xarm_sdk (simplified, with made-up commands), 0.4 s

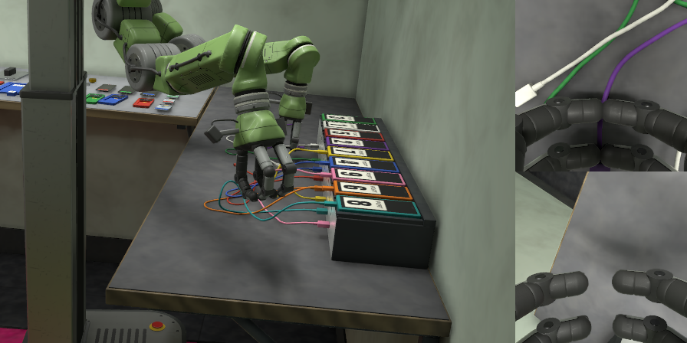R 320 -605 128, 20 -35 -91, -30 86 -40, 15, tips 18 -16 130, 18 16 131, -18 16 131, -18 -15 130. L 462 40 30, -6 3 -100, 16 99 2, 0, tips 18 7 131, 18 -6 131, -18 -7 131, -18 7 131. Base. Camera 144 -1638 523, 14 94 -31, 99 -12 8
right.set_servo_cartesian([319.9, -604.8, 128.1, -156.3, 3.9, -159.0])
right.set_gripper_position(104)
right.move_thumb(18.3, -15.9, 130.3)
right.move_index(18.4, 15.6, 130.7)
right.move_middle(-18.4, 15.8, 130.9)
right.move_ring(-18.4, -15.5, 130.4)
left.set_servo_cartesian([461.8, 39.9, 29.7, 178.8, -3.7, 170.7])
left.set_gripper_position(0)
left.move_thumb(18.3, 6.6, 130.9)
left.move_index(18.4, -5.7, 131.0)
left.move_middle(-18.4, -7.5, 130.6)
left.move_ring(-18.4, 7.4, 130.6)
base.move(0.0, 0.0, 0.0)

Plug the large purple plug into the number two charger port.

right.set_servo_cartesian([319.0, -604.5, 128.6, -156.3, 4.0, -159.0])
right.set_gripper_position(106)
right.move_thumb(18.3, -15.9, 130.5)
right.move_index(18.4, 15.5, 130.7)
right.move_middle(-18.4, 16.4, 130.4)
right.move_ring(-18.4, -16.3, 130.6)
left.set_servo_cartesian([479.4, 31.7, 22.5, 179.2, -3.1, 170.8])
left.move_thumb(18.3, -14.2, 112.9)
left.move_index(18.4, 23.8, 103.5)
left.move_middle(-18.4, 22.0, 105.1)
left.move_ring(-18.4, -22.0, 105.1)
base.move(0.1, 0.0, 0.0)
